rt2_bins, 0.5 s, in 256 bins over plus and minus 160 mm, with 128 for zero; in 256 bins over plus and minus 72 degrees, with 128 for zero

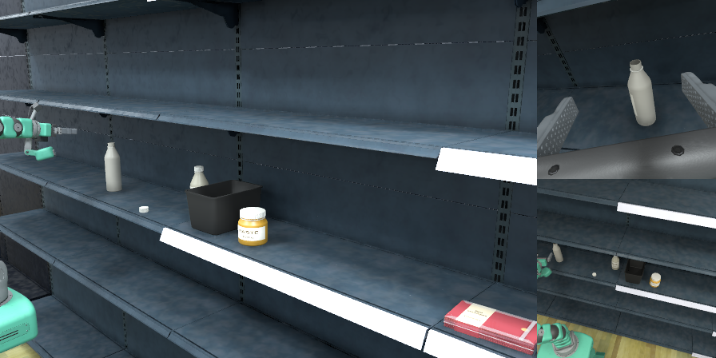R 510 248 283, 98 11 -16, 12 -99 2, 110. Camera -603 -1616 541, 77 60 -22, 61 -79 0

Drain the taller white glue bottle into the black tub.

0 128 127 95 128 128 128 0
